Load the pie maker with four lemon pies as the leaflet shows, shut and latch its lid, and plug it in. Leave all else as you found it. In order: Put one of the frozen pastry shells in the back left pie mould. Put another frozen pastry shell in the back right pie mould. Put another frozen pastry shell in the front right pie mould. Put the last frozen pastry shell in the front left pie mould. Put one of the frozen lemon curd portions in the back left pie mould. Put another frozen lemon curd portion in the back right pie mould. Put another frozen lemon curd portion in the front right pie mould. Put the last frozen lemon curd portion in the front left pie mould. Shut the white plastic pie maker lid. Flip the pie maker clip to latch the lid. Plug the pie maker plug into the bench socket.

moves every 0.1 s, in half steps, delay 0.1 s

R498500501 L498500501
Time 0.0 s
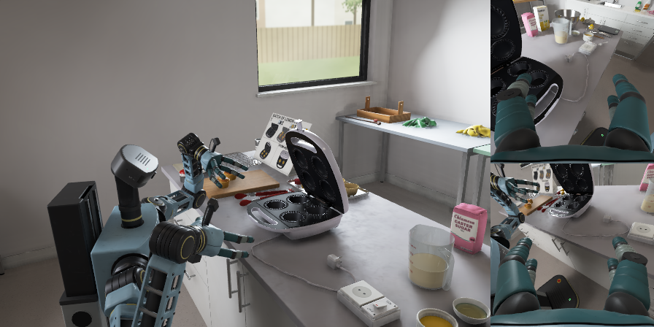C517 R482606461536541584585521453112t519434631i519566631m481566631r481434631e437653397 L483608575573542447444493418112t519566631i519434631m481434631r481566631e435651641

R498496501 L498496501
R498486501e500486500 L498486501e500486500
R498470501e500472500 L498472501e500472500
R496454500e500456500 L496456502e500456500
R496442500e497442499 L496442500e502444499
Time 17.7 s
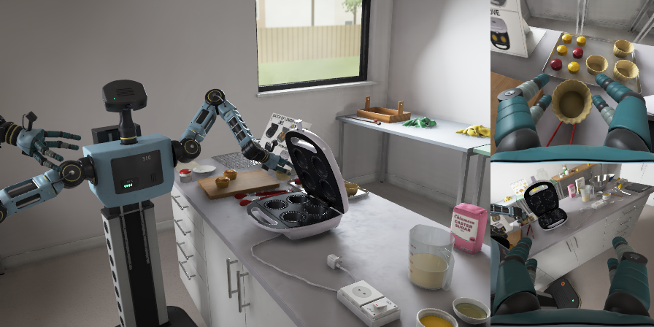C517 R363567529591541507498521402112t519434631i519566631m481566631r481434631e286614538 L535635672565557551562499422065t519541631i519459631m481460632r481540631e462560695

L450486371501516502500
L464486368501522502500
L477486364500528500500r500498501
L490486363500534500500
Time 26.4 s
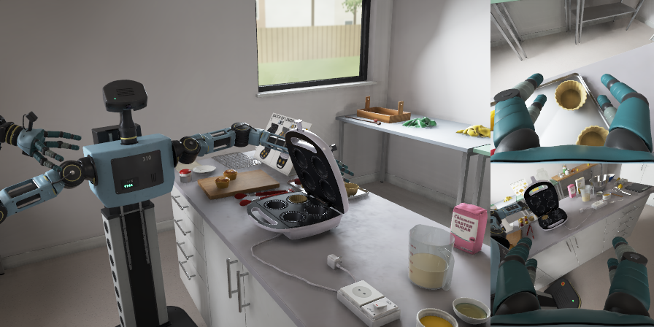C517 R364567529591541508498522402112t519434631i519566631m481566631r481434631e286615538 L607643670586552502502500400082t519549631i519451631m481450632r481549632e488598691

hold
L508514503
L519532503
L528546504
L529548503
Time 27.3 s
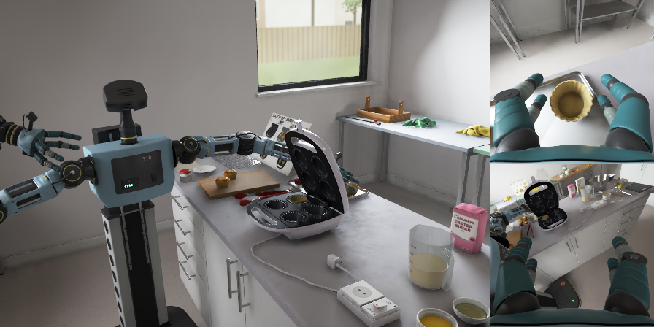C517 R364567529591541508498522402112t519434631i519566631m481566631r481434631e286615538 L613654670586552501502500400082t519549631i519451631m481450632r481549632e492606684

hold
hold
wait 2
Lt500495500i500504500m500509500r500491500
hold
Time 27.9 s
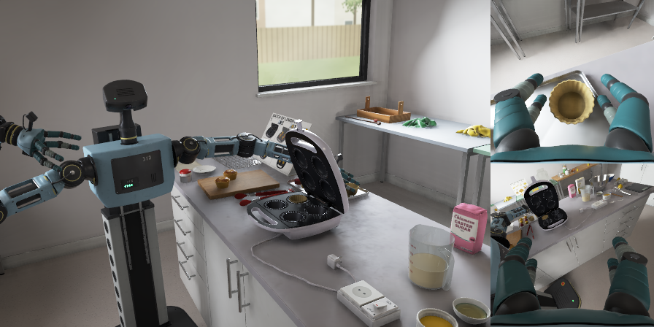C517 R364567529591541508498522402112t519434631i519566631m481566631r481434631e286615538 L614655670586552502502500400082t519549631i519451631m481450632r481549632e493608682

Lt500495500i500504500m500503500r500497500
Lt500495500i500504500m500498499
Li500504500
Li500504500
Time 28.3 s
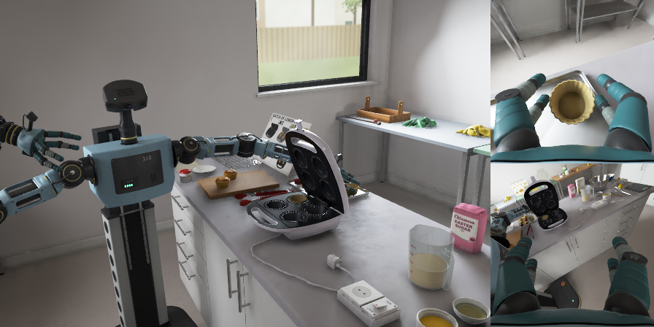C517 R364567529591541508498522402112t519434631i519566631m481566631r481434631e286615538 L614655670586552502502500400072t519543631i519455631m481455632r481544632e493608682

Lt500497500i500504500m500505500r500496500
Lt500494499i500509499m500511500r500490499
Lt500501500i500501500m500505500r500496500
Lt500502500
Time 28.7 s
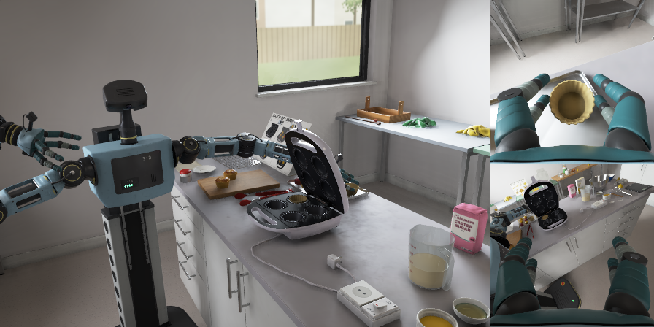C517 R364567529591541508498522402112t519434631i519566631m481566631r481434631e286615538 L614655670586552502502500400059t519537631i519462631m481457631r481543631e493608682

L497486499m500504500r500497500
L497468499t500501500
L491442499m500505500r500496499
L480416500
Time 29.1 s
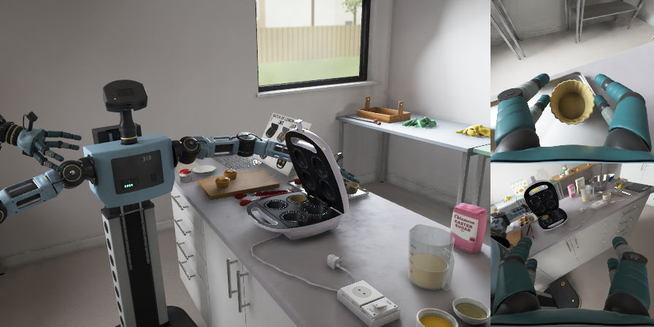C517 R364567529591541508498522402112t519434631i519566631m481566631r481434631e286615538 L614653670586552501502500400064t519540631i519460631m481457631r481543631e493608683

L458402503500496500500m500505500r500495500
L430402508500490500500m500506500r500495500
L400420516499482503500
L379450523500476504500m500506500r500494500e429418569
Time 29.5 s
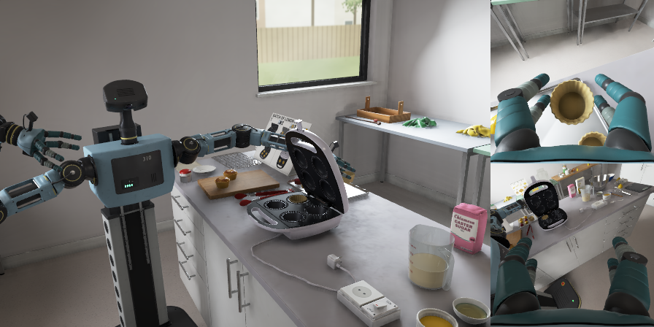C517 R364567529591541508498522402112t519434631i519566631m481566631r481434631e286615538 L607638671586552504505500400064t519540631i519459631m481458631r481542631e489599690

L366478526499470507500m500506500
L359496531499468507500m500506500
L358504528499466507500r500493500
L356506524499464507500m500506500
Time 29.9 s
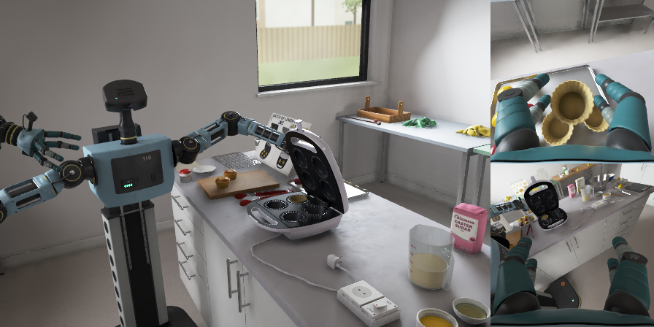C517 R364567529591541508498522402112t519434631i519566631m481566631r481434631e286615538 L586634675583554517521500402065t519540631i519459631m481458631r481542631e477586700

L355504511499464507500
L355502501499462507500m500507500r500493500
L357500485499462507500e463480516
L359498470498462505500
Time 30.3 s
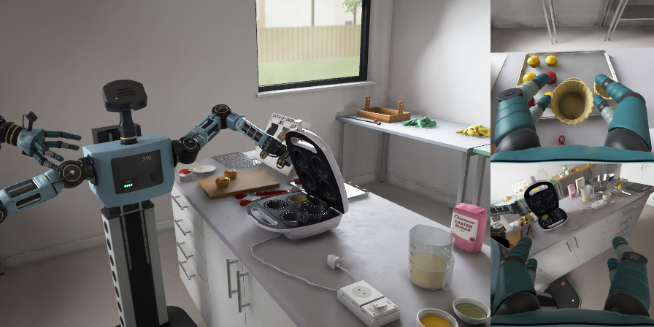C517 R364567529591541508498522402112t519434631i519566631m481566631r481434631e286615538 L563634677576556532539500408065t519540631i519459631m481459631r481541631e467579706

L367496452498466505500
L377494435498470505500r500493500
L391494416500476504500
L406492396500482504500
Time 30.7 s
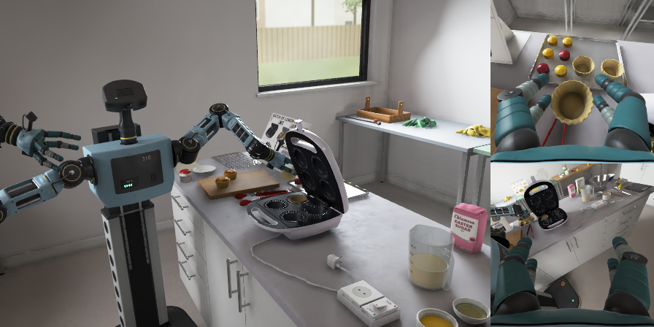C517 R364567529591541507498521402112t519434631i519566631m481566631r481434631e286615538 L541634669568558544555499416065t519540631i519459631m481459631r481541631e465577706

L428492381501490502500
L450490371501498502500
L468492377502506499500
L484494396502510499500e578564432
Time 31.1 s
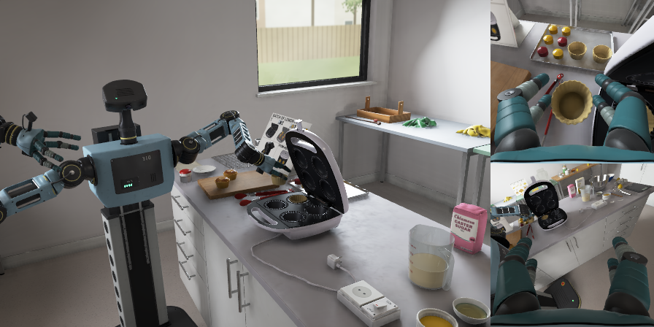C517 R364567529591541507498522402112t519434631i519566631m481566631r481434631e286615538 L530632650566559547559500419065t519540631i519459631m481459631r481540631e478585699

L493496416501510497500e556530437
L498498429500510500500e540504442
L502498432499512498500e532488443
L507498425499516498500e524452433
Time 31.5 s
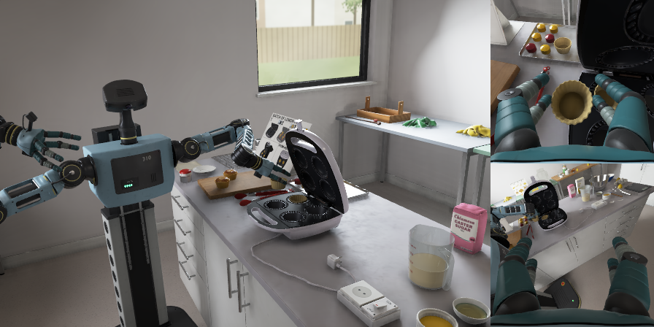C517 R364567529591541507498522402112t519434631i519566631m481566631r481434631e286615538 L529631636569558544554500416065t519540631i519459631m481460631r481540631e489592688

L513498412501520497500m500506499e516412424
L520498398501526497500r500495500e508396410
L528498382501536497500
L538500373498542496500
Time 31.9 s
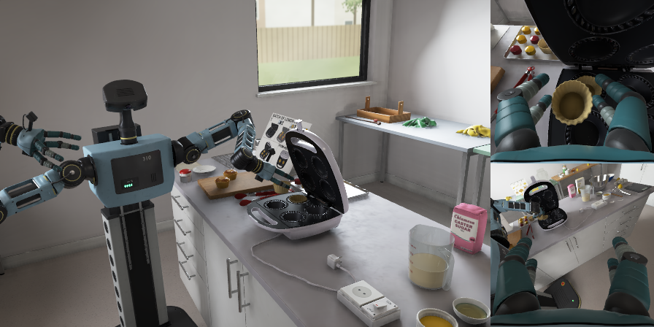C517 R364567529591541507498521402112t519434631i519566631m481566631r481434631e286615538 L532631622574556538545501411065t519540631i519459631m481460631r481540631e492581677

L547500369498546496500m500505500
L550498372498548494500
L552498376500548494500m500504500r500495499
L547498389500544494500e504498448
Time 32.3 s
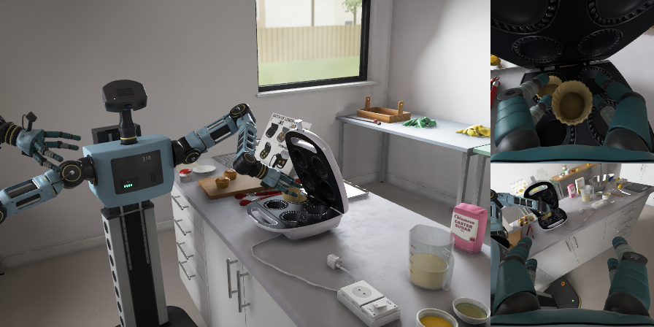C517 R364567529591541507498522402112t519434631i519566631m481566631r481434631e286615538 L540631601582554520523501403065t519540631i519459631m481461631r481540631e493572662

L538496410498536496500e508510462
L526496437498526496500
L516496465m500504501
Lr500496500
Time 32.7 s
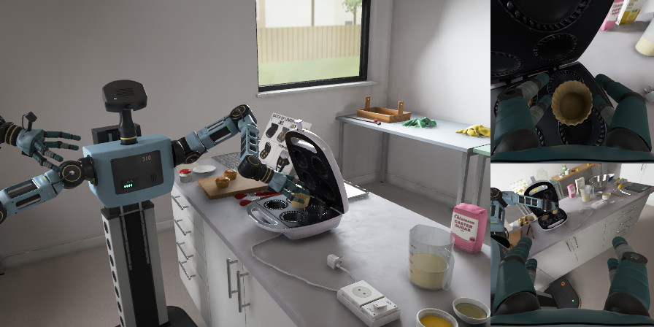C517 R364567528591541507498522402112t519434631i519566631m481566631r481434631e286615538 L546631586585552505505501400065t519540631i519459631m481460631r481540631e493572654

Lm500504501
hold
Lm500503500
hold
Lm500503499r500496501
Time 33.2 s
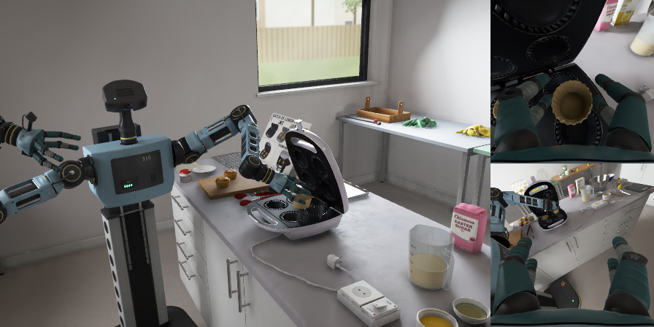C517 R364567529591541508498522402112t519434631i519566631m481566631r481434631e286615538 L546630585586551503503500400065t519540631i519459631m481460632r481540631e493572654

L500500504
L502500506r500497501
Lr500497500
hold
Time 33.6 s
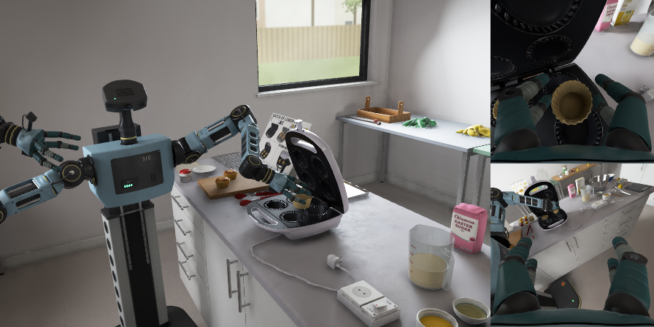C517 R364567529591541508498522402112t519434631i519566631m481566631r481434631e286615538 L547630585586551503503500400065t519540631i519459631m481460631r481540632e493572654

hold
hold
L516504513500502500500
L535510522
L557516532m500502500
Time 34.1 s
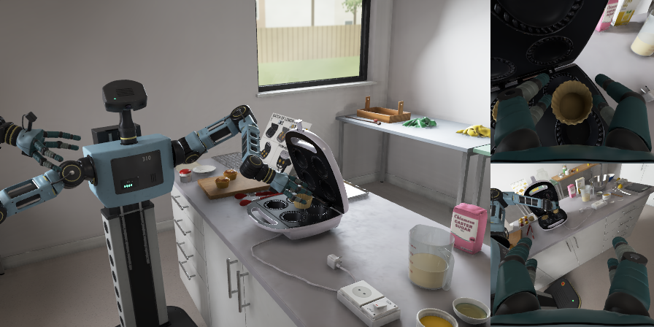C517 R363567528591541508498522402112t519434631i519566631m481566631r481434631e286615538 L548631586586551502503500400065t519540631i519459631m481460631r481540631e494573654

L565522536r500497499
L557530532
L543538525500502500500
L527542517
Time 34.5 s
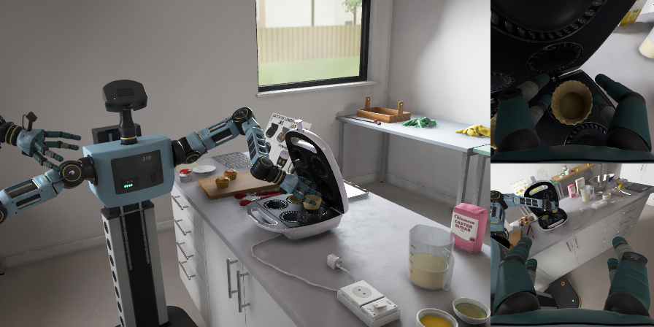C517 R364567529591541508498522402112t519434631i519566631m481566631r481434631e286615538 L558635591586551502502500400065t519540631i519459631m481460631r481540631e495576658

L515542511r500498500
L507540506
L502536506
L499526503
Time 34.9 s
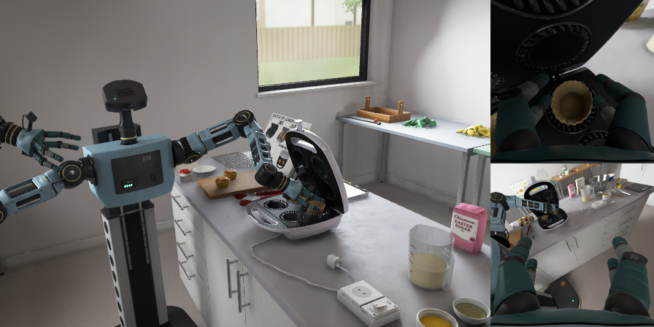C517 R364567529591541508498522402112t519434631i519566631m481566631r481434631e286615538 L561642592586551502502500400065t519540631i519459631m481460631r481540631e496578657

L499514503
hold
hold
hold
Lt500506500i500495500m500497501r500504501
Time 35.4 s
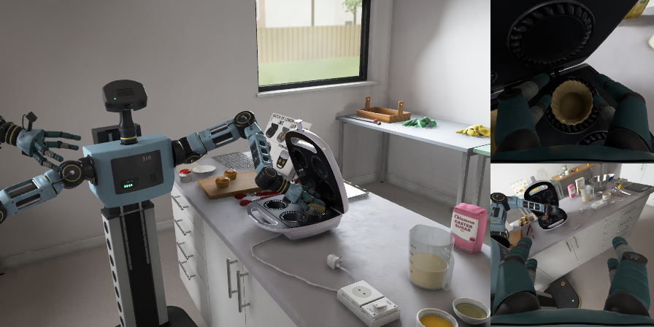C517 R364567529591541508498522402112t519434631i519566631m481566631r481434631e286615538 L561644592586551501502500400065t519540631i519459631m481460631r481540631e496579657

Lt500509500i500492500m500492501r500508501
Lm500491500r500509500
Lm500494500r500506500
Lm500497499
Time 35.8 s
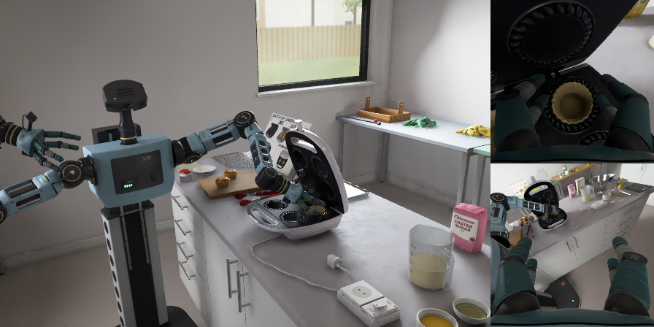C517 R364567529591541508498522402112t519434631i519566631m481566631r481434631e286615538 L561644592586551501502500400080t519548631i519453631m481452632r481548632e496579657

Lr500501500
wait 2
L490480498
L477462492498498501500
L453444487499498503500
